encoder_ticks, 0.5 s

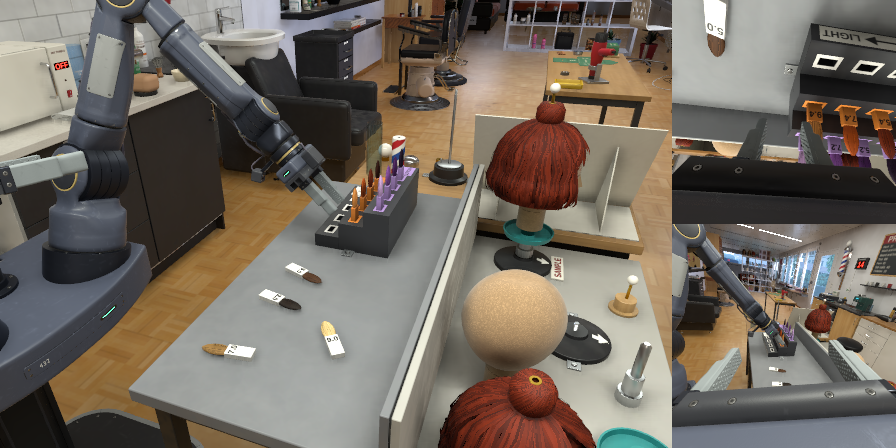R joints 40 -12 26 126 76 79 47, 342 -88 358, 29 95 -7, 93 -27 24, 110. L joints -3 13 -31 117 75 9 -100, 500 377 121, 70 3 -72, -5 100 -1, 42. Torso joints 468. Base. Camera 836 -460 559, -32 82 -48, 93 36 -2
2499,1906,2349,3484,2910,2941,2586,110,2017,2200,1696,3379,2898,2156,910,42,468,0,0,2048

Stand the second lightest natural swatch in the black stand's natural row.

2499,1905,2349,3484,2910,2941,2586,110,1562,2299,1419,3446,2676,2085,1361,42,467,0,0,2048
